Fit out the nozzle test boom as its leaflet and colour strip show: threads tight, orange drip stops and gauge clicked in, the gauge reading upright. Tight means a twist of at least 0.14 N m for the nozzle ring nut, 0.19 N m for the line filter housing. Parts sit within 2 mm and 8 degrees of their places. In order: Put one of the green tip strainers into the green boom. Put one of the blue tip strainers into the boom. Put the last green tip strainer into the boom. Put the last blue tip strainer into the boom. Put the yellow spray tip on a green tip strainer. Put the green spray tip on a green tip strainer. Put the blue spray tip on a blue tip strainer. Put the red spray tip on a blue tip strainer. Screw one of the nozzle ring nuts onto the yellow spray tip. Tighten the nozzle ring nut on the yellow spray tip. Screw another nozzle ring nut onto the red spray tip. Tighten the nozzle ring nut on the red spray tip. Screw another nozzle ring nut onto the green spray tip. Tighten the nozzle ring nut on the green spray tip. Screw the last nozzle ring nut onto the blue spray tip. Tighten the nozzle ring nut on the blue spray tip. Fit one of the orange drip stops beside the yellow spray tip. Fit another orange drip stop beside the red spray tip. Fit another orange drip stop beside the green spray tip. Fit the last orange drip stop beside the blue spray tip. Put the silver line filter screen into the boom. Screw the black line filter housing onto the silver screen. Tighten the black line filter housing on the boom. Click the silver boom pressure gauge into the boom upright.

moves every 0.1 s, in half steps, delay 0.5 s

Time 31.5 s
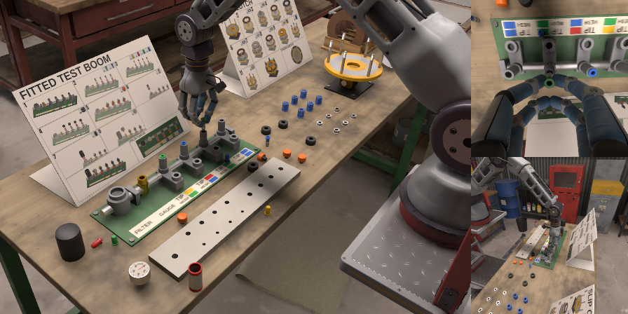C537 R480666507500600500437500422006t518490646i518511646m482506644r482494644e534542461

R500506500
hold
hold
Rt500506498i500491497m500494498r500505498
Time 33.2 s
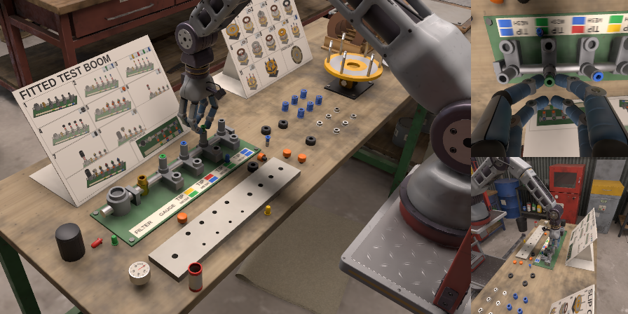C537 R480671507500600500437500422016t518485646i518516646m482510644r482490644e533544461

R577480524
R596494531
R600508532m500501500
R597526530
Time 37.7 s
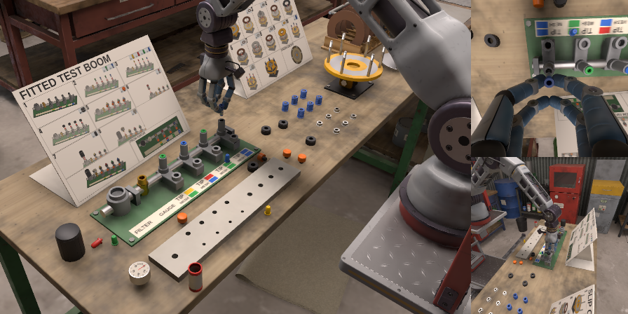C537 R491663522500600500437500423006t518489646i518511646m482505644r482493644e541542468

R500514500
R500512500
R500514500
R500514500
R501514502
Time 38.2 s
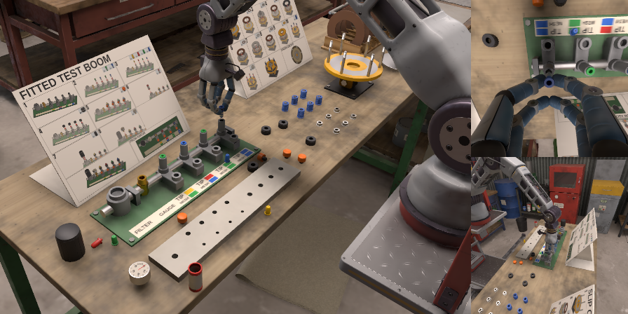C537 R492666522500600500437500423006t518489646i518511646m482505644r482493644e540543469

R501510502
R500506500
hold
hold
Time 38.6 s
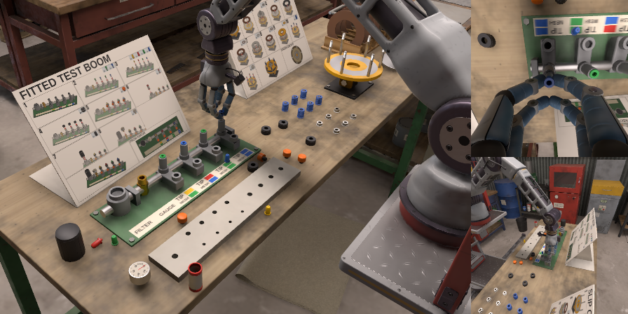C537 R492669522500600500437500423006t518489646i518511646m482505644r482493644e540545469

Rt500506497i500491497m500495498r500505498
Rt500502499i500497499m500498499r500502499
Rt500499500i500501500m500501500r500499500
hold
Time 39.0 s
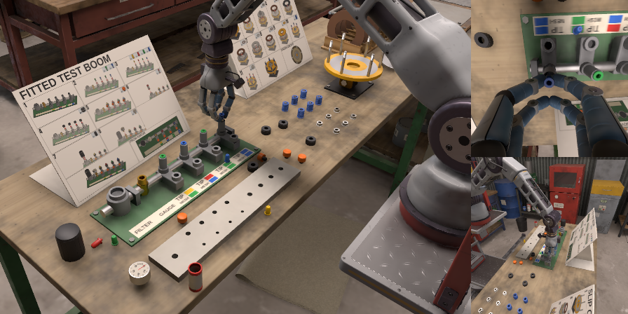C537 R492671522500600500437500423006t518489646i518510646m482505644r482493644e539546470

Ri500501500m500501500r500499500
Rt500499500i500501500r500499500
Rt500497500i500503500m500503500r500497500
Rt500495500i500505500m500507501r500494501
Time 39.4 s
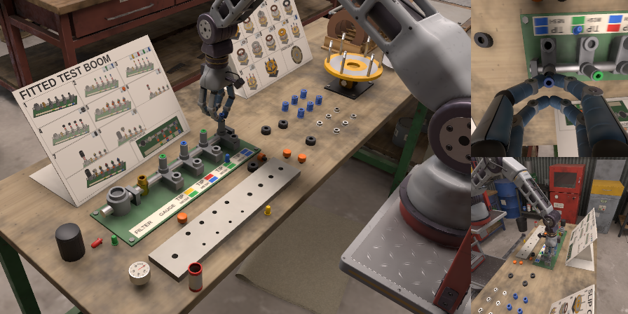C537 R492671522500600500437500422007t518488646i518511646m482506644r482493644e539546470

Ri500504500m500508501r500493501
Rm500507501r500494501
R502498499m500505501r500496501
R507488487t500497500i500504500m500506501r500495501
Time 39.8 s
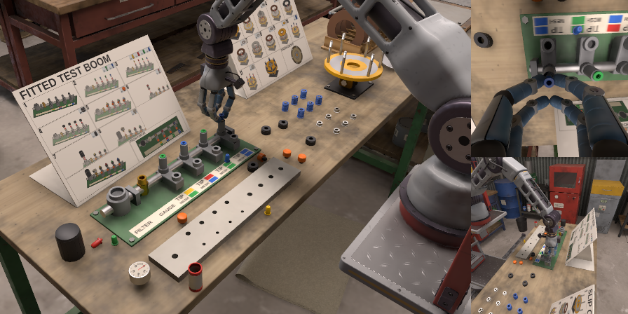C537 R492671522500600500437500422010t518487647i518513646m482507645r482491644e539546470

R513476473
R526476448
R536484426t500501500i500499500m500500501r500499500
R541498412i500499500m500499500
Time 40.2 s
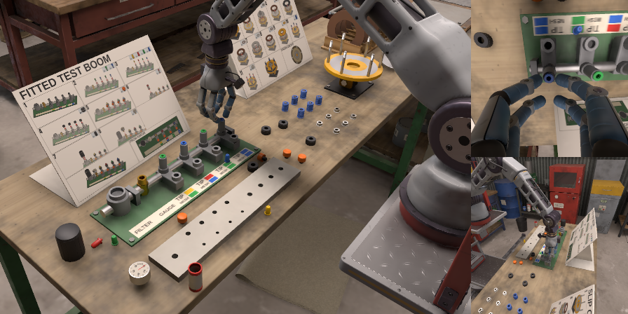C537 R492671522500600500437500422019t518482647i518517646m482516646r482484646e539546470

R544512407t500501500
R547520403
R545520404
R546522406
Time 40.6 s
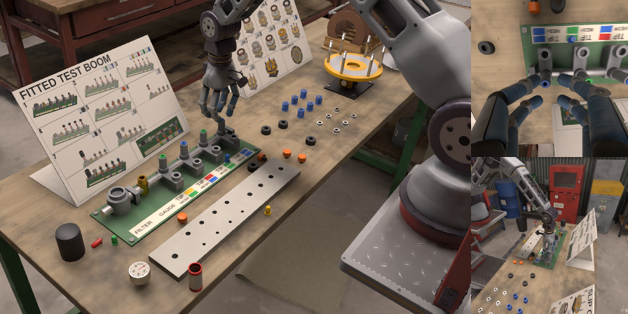C537 R497667511500600500437500423024t518480647i518520646m482520647r482481646e542536464

R546522406499500498500
R547522408
R546522406
R544524407
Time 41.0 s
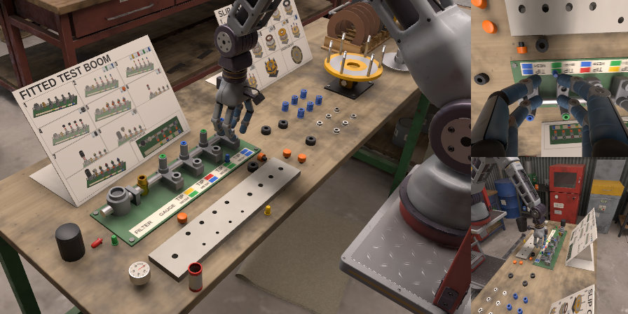C537 R505670493499600500437500422022t518481647i518519646m482519646r482481646e544528456

R544524407
R544524413
R540520420
R530518436
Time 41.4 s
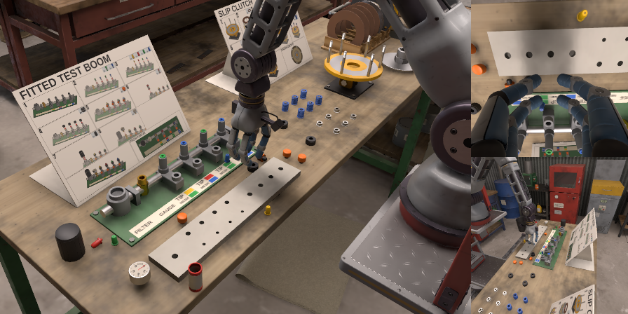C537 R515675473500600500437500422022t518481647i518519646m482519646r482481646e543525449

R521514454
R512508477
R504500492
hold
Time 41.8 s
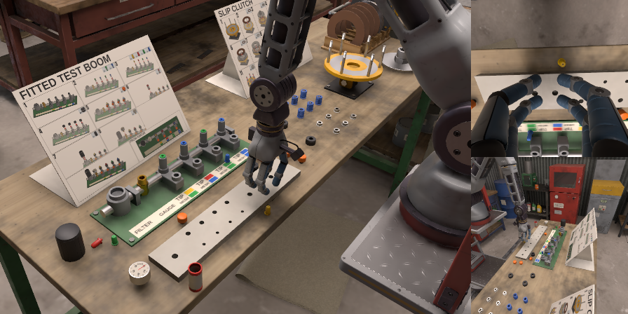C537 R524680453500600500437500422022t518481647i518519646m482519646r482481646e539525443

hold
hold
hold
R498512501
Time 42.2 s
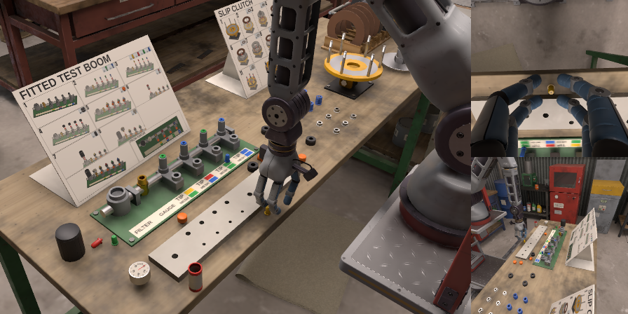C537 R528682445500600500437500423022t518481647i518519646m482519646r482481646e536526440

R497522499
R497530499
R497530499t500502500i500499500m500499500r500501500
R500524500t500505500i500496500m500495500r500504500
R500512500t500505500
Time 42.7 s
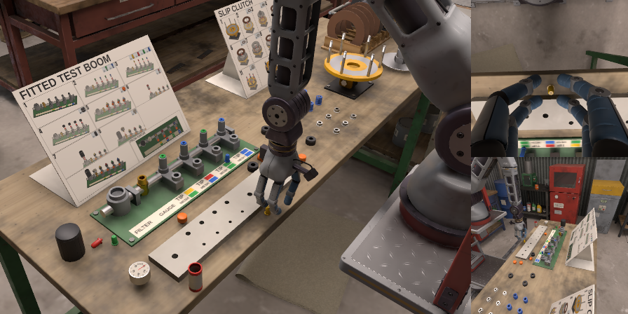C537 R528682445500600500437500422022t518481647i518519646m482519646r482481646e535526441

R500506500t500505500i500496500m500495500r500504500
Ri500496500m500496500r500504500
Rt500502500i500496500r500504500
Rt500504499i500495499m500495499r500504499
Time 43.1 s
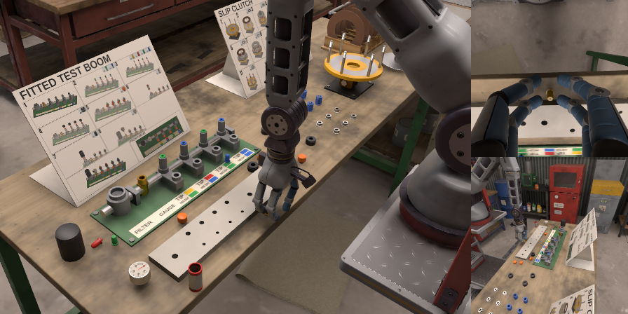C537 R528689445500600500437500422021t518482647i518519646m482519646r482481646e531532443

Rt500507497i500490496m500490496r500510496
Rt500499500i500499500m500499500r500502500
Rt500497501
R498496501i500504502
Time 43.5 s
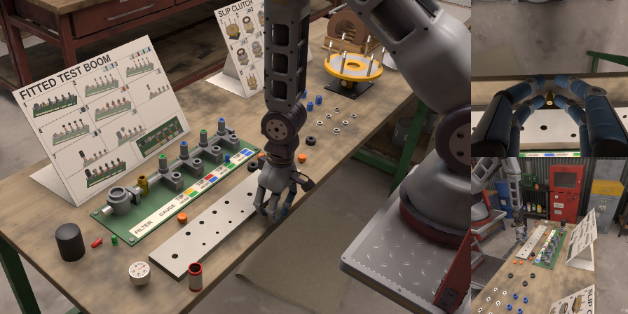C537 R528690445500600500437500422010t518488647i518513646m482513647r482486646e530533443

R491482505r500503500
R476466510
R452458519m500498499
R429458528r500503499
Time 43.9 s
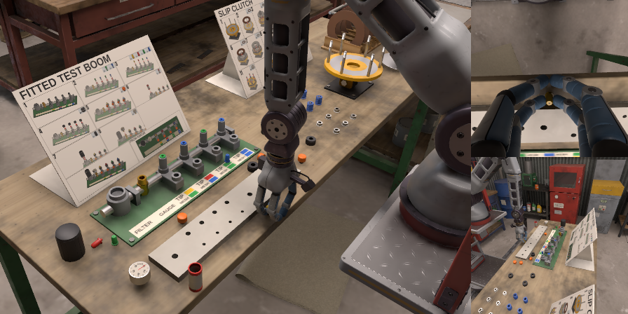C537 R528690445500600500437500422002t518491645i518508645m482512647r482487646e530533443

R415464535m500497499r500503499
R409468539
R406468540
R406468540m500496499r500504499
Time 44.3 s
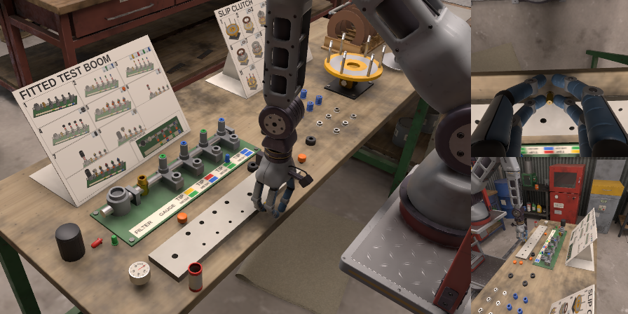C537 R524685446500600500437500422007t518488646i518511646m482513647r482487647e534527440

R406470540
R406470540
R405470538r500504498
R405472538m500495498
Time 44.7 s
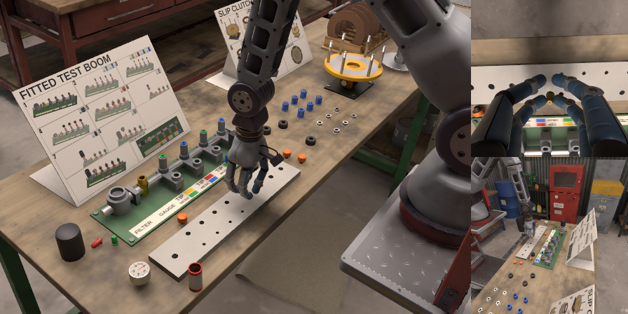C537 R506677454500600500437500422007t518488646i518511646m482513647r482488647e535526438

R411474536
R420478533
R437486526
R453494519m500495498
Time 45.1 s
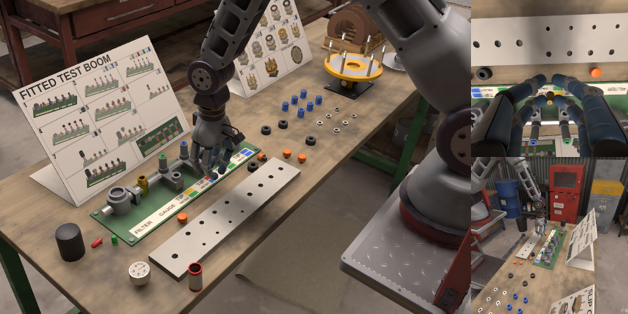C537 R485670463500600500437500422007t518488646i518511646m482513647r482488647e531529439

R476498510
R493500504r500505498
Rm500495498
hold
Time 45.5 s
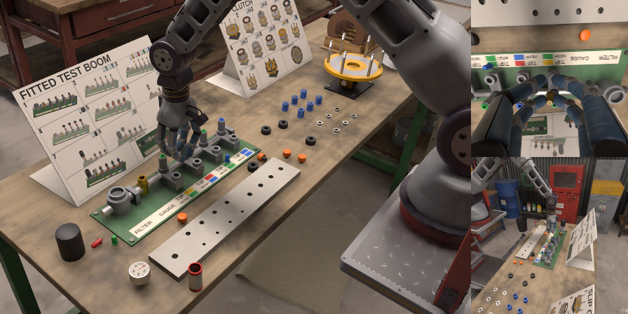C537 R466664471501600500437500423007t518488646i518511646m482512647r482488647e526536440

Rm500494498
R500502500
R502510499
R503516501
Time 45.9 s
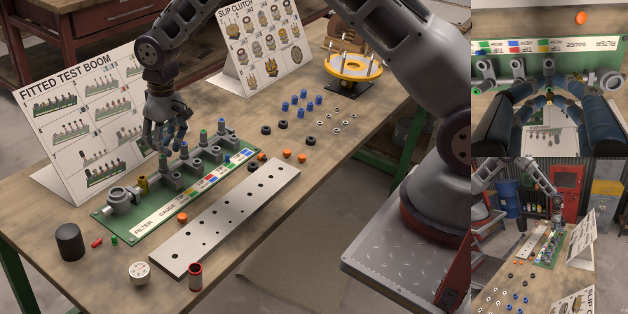C537 R463664472500600500437500423007t518488646i518511646m482512647r482488647e525537441

R503516501
R500512500r500506498
R497510499
R497510499
R499508498
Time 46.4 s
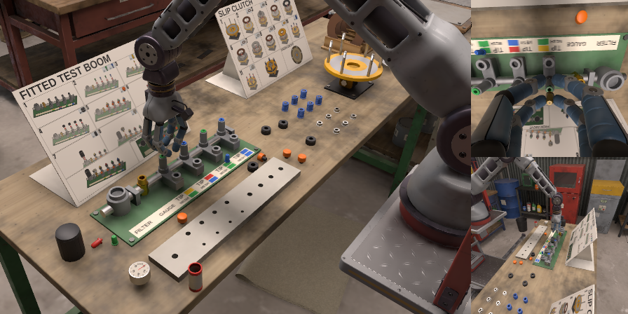C537 R463666472500600500437500423007t518488646i518511646m482512647r482488647e524538441

R500506500
Rm500493498
Rr500506498
hold
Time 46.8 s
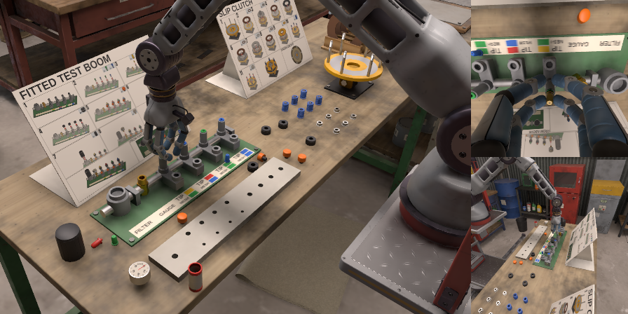C537 R463668472500600500437500423007t518488646i518511646m482512647r482488647e523540442

hold
Rt500497500i500503500m500496498r500503498
Rt500494500i500507500m500500498r500499498
Rt500493500i500508500m500503498r500496498
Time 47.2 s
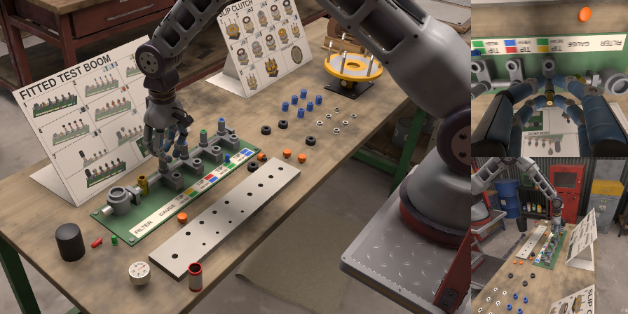C537 R463668472500600500437500423007t518488646i518511646m482512647r482488647e523540442

Rm500505498r500495499
Rm500505499r500495500
Rm500505501r500496501
R500494500m500503502r500497501
R500478500m500502502r500498501
R496460493r500499501
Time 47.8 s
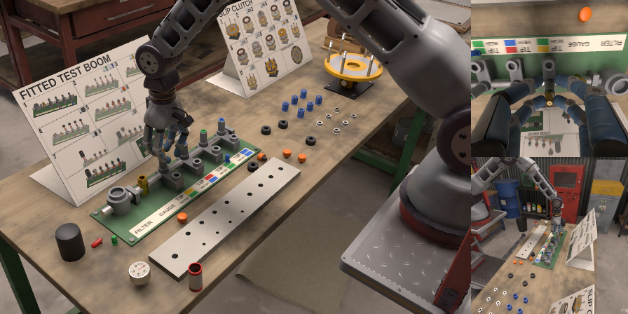C537 R463669472500600500437500423021t518482647i518518646m482514645r482485645e523540442

R485450473500506500500
R472456452500514500500
R463480434500518500500r500501500
R457506421500520500500
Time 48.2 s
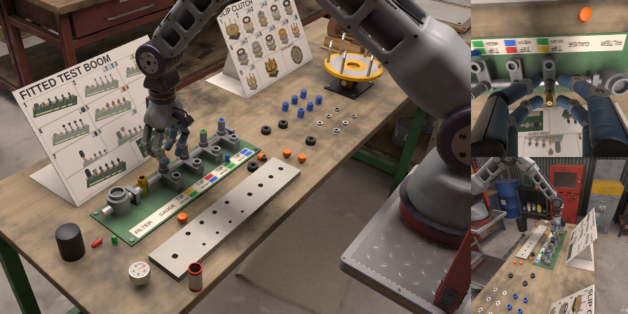C537 R463668472500600500437500423023t518481647i518520646m482519646r482481646e524539441

R455522418500522500500
R454528420500522500500
R454532420500522500500i500499500
R457534421500522500500
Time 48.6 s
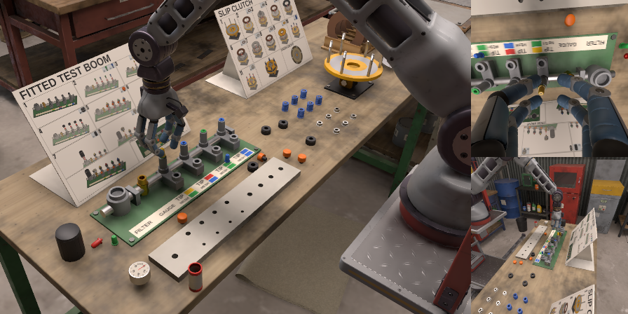C537 R457658463500600500430500428023t518481647i518520646m482519647r482480646e524535435

R460540425500520500500
R461546430500518500500
R467556441501516502500
R476560455499512503500
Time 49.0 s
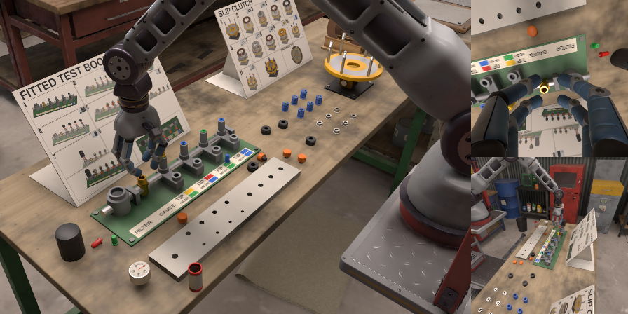C537 R447664445500600500420500441023t518481647i518519646m482519647r482481646e517540426

R482550470498508501500
R489536478500504500500
R495518489
hold
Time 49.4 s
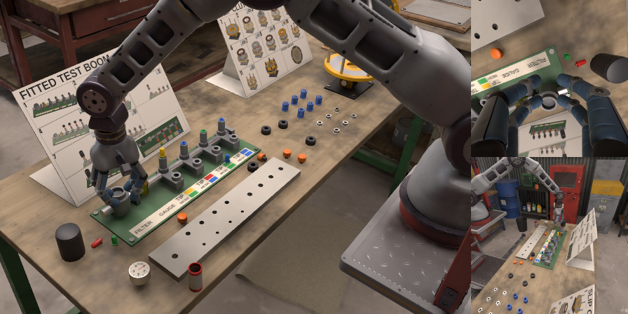C537 R439674430500600501412501452022t518481647i518519646m482519647r482481646e509550418

R501500502
hold
R500504500
R498510501
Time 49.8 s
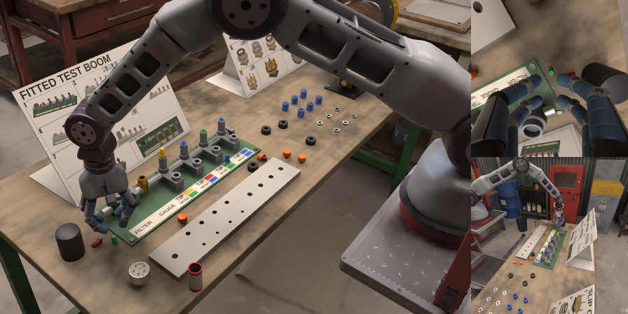C537 R437682425500600500410501456022t518481647i518519646m482519647r482481646e506556415

R498520501
R500528500
R500530500t500502500i500498500m500497500r500502500
R500522500t500505500i500496500m500495500r500504500
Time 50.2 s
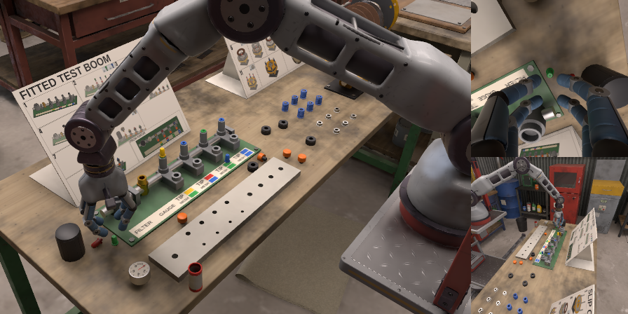C537 R437682425500600500410500456022t518481647i518519646m482519647r482481646e506556416

R500512500i500496500m500495500r500504500
R500504500t500505500i500496500m500495500r500505500
Rt500504500i500496500m500496500r500505500
Rt500503499i500495499m500495498r500505499
